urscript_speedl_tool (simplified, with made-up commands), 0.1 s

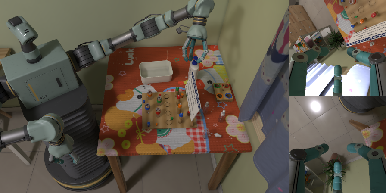R -344 898 420, 0 100 0, 85 0 53, 45, tips 0 -31 146, 26 15 146, -26 15 146. L 196 722 813, -17 80 -57, -2 58 81, 45, tips 0 30 147, 27 -15 147, -27 -15 147. Base. Camera 1102, -2 77 64, 100 3 0

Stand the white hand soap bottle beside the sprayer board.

right: speedl(in_tool([0.000, 0.000, 0.000, 0.00, 0.00, 0.00]), a=5)
right: rq_move(173)
right: set_thumb([0.000, 0.000, 0.000])
right: set_index([0.000, 0.000, 0.000])
right: set_middle([0.000, 0.000, 0.000])
left: speedl(in_tool([-0.130, 0.233, 0.040, -0.98, -0.49, 0.46]), a=5)
left: rq_move(175)
left: set_thumb([0.000, 0.000, 0.000])
left: set_index([0.000, 0.000, 0.000])
left: set_middle([0.000, 0.000, 0.000])
set_base([0.000, 0.000, 0.00])
